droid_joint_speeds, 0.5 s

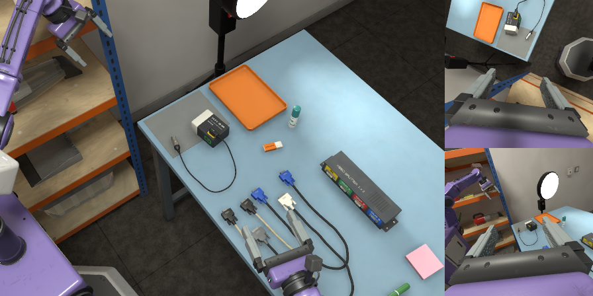R joints 151 84 59 84 142 88 -81, 476 -379 1128, 38 92 -7, 92 -39 -4, 94. L joints 163 -19 -45 74 93 -121 106, 505 282 1124, 33 -29 -90, -94 -11 -31, 94. Torso joints 518. Camera 129 -545 2024, 39 35 -85, 72 -69 4

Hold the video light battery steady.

[0.00, 0.00, 0.00, 0.00, 0.00, 0.00, 0.00, 0.00, -0.02, 0.00, 0.12, -0.16, 0.09, -0.09, -0.46, 0.00, 0.000]
